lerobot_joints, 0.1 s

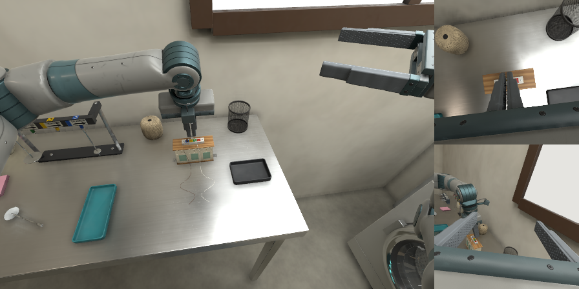R joints 29 45 29 136 -83 76 -5, 490 -295 382, 66 75 -7, 75 -64 13, 128. L joints 91 18 -84 110 73 -96 -90, 597 2 115, 33 0 -95, 0 -100 0, 4. Torso joints 656. Camera 135 -13 532, 69 -10 -72, -14 -99 0
{"right_j1.pos": 29.1, "right_j2.pos": 45.0, "right_j3.pos": 29.0, "right_j4.pos": 135.7, "right_j5.pos": -82.7, "right_j6.pos": 75.7, "right_j7.pos": -5.1, "right_grip.pos": 100, "left_j1.pos": 90.6, "left_j2.pos": 17.8, "left_j3.pos": -84.4, "left_j4.pos": 109.6, "left_j5.pos": 73.3, "left_j6.pos": -95.6, "left_j7.pos": -90.1, "left_grip.pos": 3, "t1.pos": 656.1}

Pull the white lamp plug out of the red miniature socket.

{"right_j1.pos": 29.1, "right_j2.pos": 45.0, "right_j3.pos": 29.1, "right_j4.pos": 135.7, "right_j5.pos": -82.7, "right_j6.pos": 75.7, "right_j7.pos": -5.2, "right_grip.pos": 100, "left_j1.pos": 90.4, "left_j2.pos": 18.3, "left_j3.pos": -84.5, "left_j4.pos": 109.9, "left_j5.pos": 73.1, "left_j6.pos": -95.6, "left_j7.pos": -90.2, "left_grip.pos": 0, "t1.pos": 656.1}
